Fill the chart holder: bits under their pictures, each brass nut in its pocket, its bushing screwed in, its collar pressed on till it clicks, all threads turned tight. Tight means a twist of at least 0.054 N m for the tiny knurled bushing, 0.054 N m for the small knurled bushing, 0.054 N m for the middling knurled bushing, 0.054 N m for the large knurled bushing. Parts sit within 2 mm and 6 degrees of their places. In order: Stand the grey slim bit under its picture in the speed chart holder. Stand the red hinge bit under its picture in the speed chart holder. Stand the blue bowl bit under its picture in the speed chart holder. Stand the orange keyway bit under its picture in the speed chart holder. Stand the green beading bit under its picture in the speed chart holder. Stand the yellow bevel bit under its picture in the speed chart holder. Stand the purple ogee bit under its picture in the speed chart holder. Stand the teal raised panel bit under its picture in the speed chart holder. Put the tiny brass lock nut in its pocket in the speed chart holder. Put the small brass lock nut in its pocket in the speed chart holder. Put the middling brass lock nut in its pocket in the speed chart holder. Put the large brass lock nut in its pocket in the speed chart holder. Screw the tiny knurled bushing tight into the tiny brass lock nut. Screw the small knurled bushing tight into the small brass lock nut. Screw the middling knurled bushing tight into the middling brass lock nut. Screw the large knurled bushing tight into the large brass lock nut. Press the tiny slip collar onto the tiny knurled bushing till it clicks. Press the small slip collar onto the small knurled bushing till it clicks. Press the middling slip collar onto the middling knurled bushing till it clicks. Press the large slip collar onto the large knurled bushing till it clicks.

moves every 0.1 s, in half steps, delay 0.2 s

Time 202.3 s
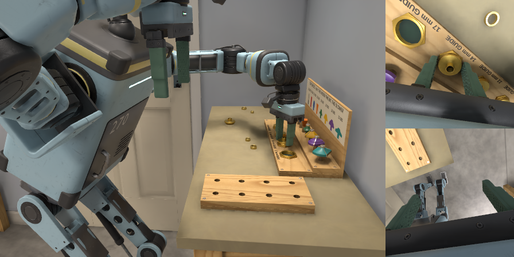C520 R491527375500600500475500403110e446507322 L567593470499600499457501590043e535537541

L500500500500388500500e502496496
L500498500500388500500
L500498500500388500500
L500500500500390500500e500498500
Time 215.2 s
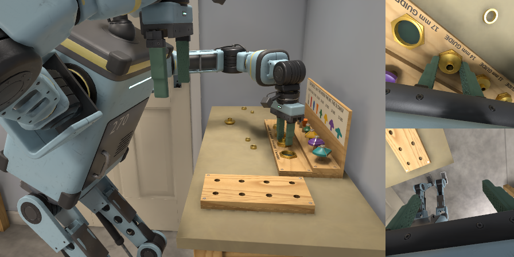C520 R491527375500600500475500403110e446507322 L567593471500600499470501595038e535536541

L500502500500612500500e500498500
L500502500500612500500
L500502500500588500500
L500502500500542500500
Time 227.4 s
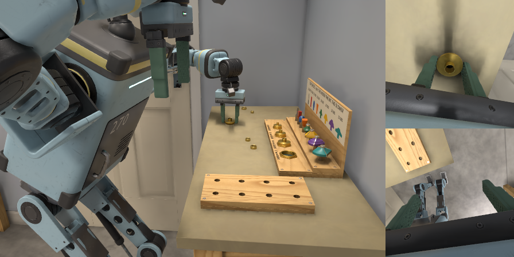C520 R491527375500600500475500403110e446507322 L532598539500600499404500529043e483536598

L500500500500500500490
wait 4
L503482490500496500500
L508466477500490500500
L516468457500478500500
L523480439500468500500e565494473
L526486430500466500500
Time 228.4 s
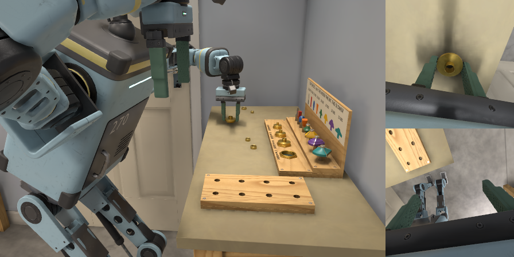C520 R491527375500600500475500403110e446507322 L532595538500600499404500527043e485536597

L528486429502464499500
L526488430500464500500
L526488430499464498500
L528490429499464498500
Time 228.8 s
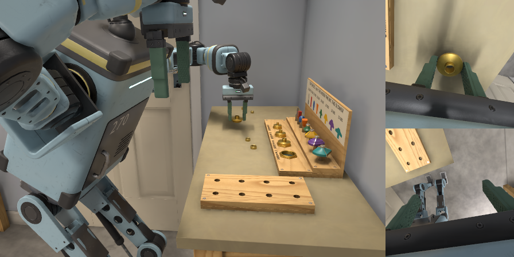C520 R491527375500600500475500403110e446507322 L537591525500600499400500505043e500535590

L528492429500466500500
L526492430500466500500e557490442
L527494431500464500500e551490444
L527494431499464498500e547492442
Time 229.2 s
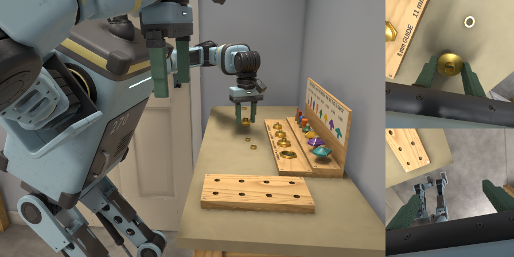C520 R491527375500600500475500403110e446507322 L543589508500600500403500475043e514535579

L526496430499464498500
L526494430499464498500
L526496430500466500500
L526496430500466500500
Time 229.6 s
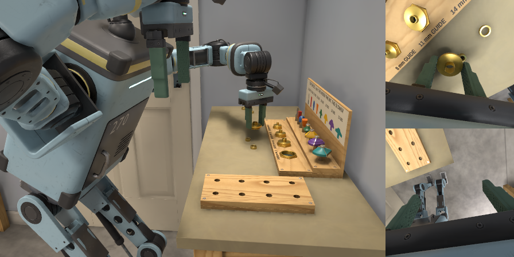C520 R491527375500600500475500403110e446507322 L549587493500600499413500450043e524533566

L526498430500464500500
L525498433499464498500e527494431
L527498431499466498500e522492435
L526498430499466498500e520496432
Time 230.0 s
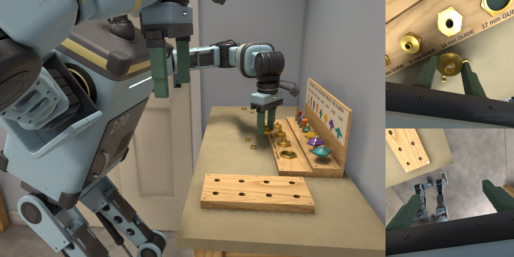C520 R491527375500600500475500403110e446507322 L554587477499600500430499429043e532533551

L526498430499466498500e518498426
L526500430500464500500e514498426
L524502434500466500500
L518512450499476498500
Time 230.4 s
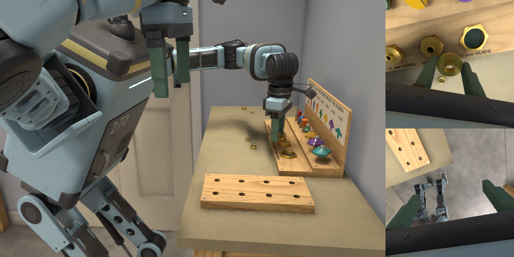C520 R491527375500600500475500403110e446507322 L560586462500600500450499413043e536532535

L512518469499486498500
L506516488500492500500
hold
hold
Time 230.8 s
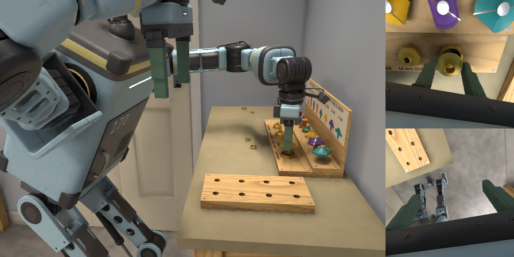C520 R491527375500600500475500403110e446507322 L564589451499600499468499405043e538533524

hold
hold
L500506500
L500514500
L500516500
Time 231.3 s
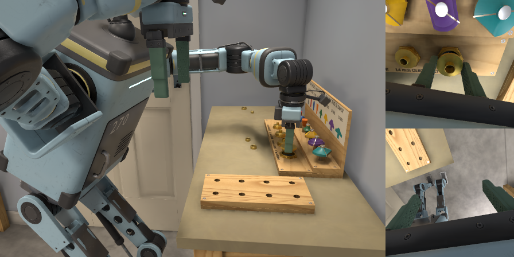C520 R491527375500600500475500403110e446507322 L564589451499600499469499405043e538533523

L500512500500508500500
L500506500500544500500
L500502500500582500500e500500503
L500502500500602500500
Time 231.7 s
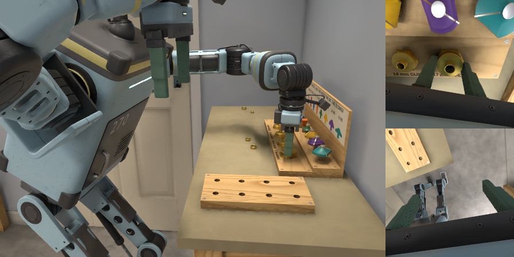C520 R491527375500600500475500403110e446507322 L564592451499600499463499407043e538535523

L500502500500606500500
L500502500500606500500e500500500
L500502500500606500500
L500502500500604500500
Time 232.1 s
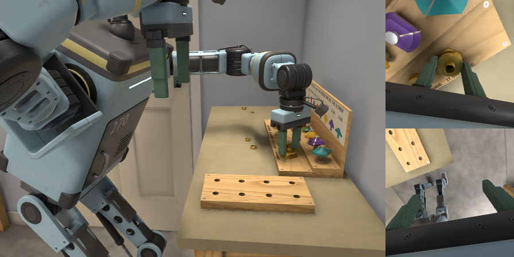C520 R491527375500600500475500403110e446507322 L564592451499600499410499457043e538536523

L500502500500604500500e500500500
L500502500502606499500
L500502500502606499500
L500502500500606500500e500500500
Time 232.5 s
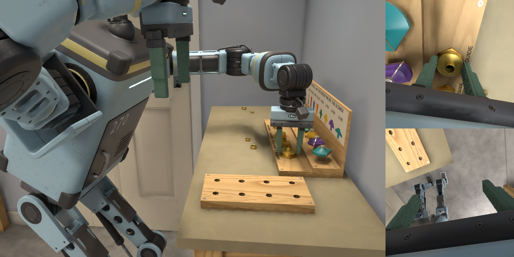C520 R491527375500600500475500403110e446507322 L564592451499600499403499523043e538536523

L500502500500606500500
L500502500500606500500
L500502500500606500500e500500500
L500502500500606500500
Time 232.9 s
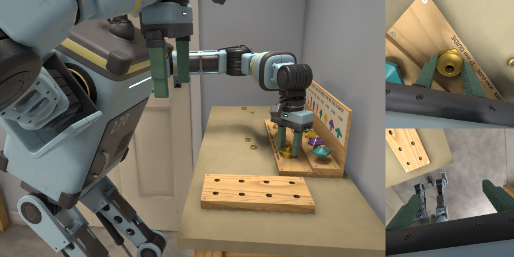C520 R491527375500600500475500403110e446507322 L564592451499600499456500590043e538536523

L500502500500604500500
L500502500500604500500e500500503
L500502500500606500500
L500502500500606500500
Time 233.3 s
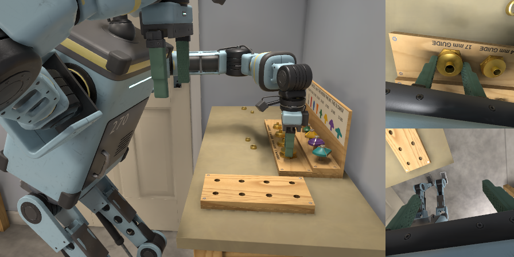C520 R491527375500600500475500403110e446507322 L564593451499600499523501597043e538536523

L500502500500600500500
L500502500500562500500e500498500
hold
hold
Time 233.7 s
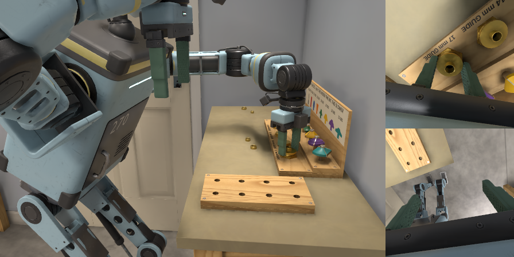C520 R491527375500600500475500403110e446507322 L564593451500600499588501548043e538536523

hold
L500502500501500502510
L500502500501500502506
hold
